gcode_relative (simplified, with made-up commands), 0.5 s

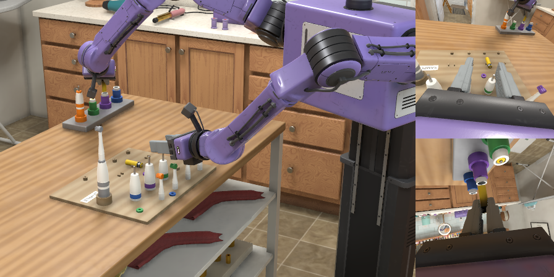R 297 -788 120, -48 -66 -58, 81 -59 0, 13. L 453 -232 122, 14 -96 -25, -99 -15 -1, 42. Base. Camera 1300 1019 742, -57 -73 -37, -79 62 0

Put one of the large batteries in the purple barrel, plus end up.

T1 G91 G1 X-2.2 Y-3.2 Z-9.5 A0.0 B0.0 C0.0 S8.3
